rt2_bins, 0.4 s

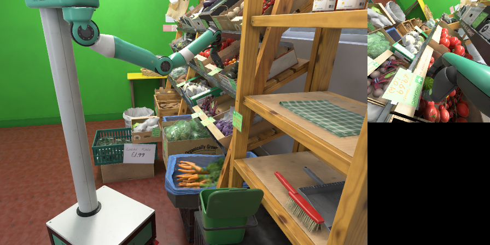R 412 785 1185, 35 35 -87, -67 74 3, 45, tips 22 24 153, 30 90 155, 6 90 155. Camera 1104 -751 1450, -50 78 -38, 84 54 0

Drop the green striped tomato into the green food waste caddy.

0 128 128 128 128 128 128 178 128 129 128 128 128 128 128 123 128
